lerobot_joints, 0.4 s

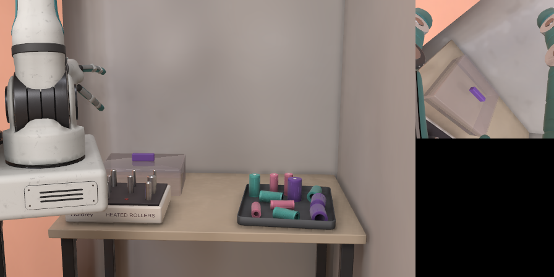R joints -89 6 135 39 -27 61, 138 575 325, 30 84 -46, 95 -32 4, 158, tips 0 -90 147, 85 -28 147, 53 73 147, -53 73 147, -85 -28 147. Torso joints 712. Base. Camera 84 -1135 554, 24 95 -22, 97 -25 0
{"j1.pos": -89.4, "j2.pos": 5.6, "j3.pos": 134.7, "j4.pos": 39.2, "j5.pos": -27.4, "j6.pos": 60.7, "grip.pos": 100, "thumb_x.pos": 0.0, "thumb_y.pos": -89.8, "thumb_z.pos": 146.7, "index_x.pos": 85.5, "index_y.pos": -27.9, "index_z.pos": 146.7, "middle_x.pos": 52.8, "middle_y.pos": 72.8, "middle_z.pos": 146.7, "ring_x.pos": -52.8, "ring_y.pos": 72.8, "ring_z.pos": 146.7, "little_x.pos": -85.5, "little_y.pos": -27.9, "little_z.pos": 146.7, "t1.pos": 712.0, "forward.pos": 0.0, "left.pos": 0.0, "turn_left.pos": 0.0}

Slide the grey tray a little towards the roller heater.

{"j1.pos": -89.5, "j2.pos": 4.9, "j3.pos": 134.4, "j4.pos": 40.4, "j5.pos": -26.7, "j6.pos": 59.4, "grip.pos": 100, "thumb_x.pos": 0.0, "thumb_y.pos": -89.8, "thumb_z.pos": 146.7, "index_x.pos": 85.5, "index_y.pos": -27.9, "index_z.pos": 146.7, "middle_x.pos": 52.8, "middle_y.pos": 72.7, "middle_z.pos": 146.7, "ring_x.pos": -52.8, "ring_y.pos": 72.7, "ring_z.pos": 146.7, "little_x.pos": -85.5, "little_y.pos": -27.9, "little_z.pos": 146.7, "t1.pos": 667.1, "forward.pos": -0.2, "left.pos": 0.0, "turn_left.pos": 0.0}
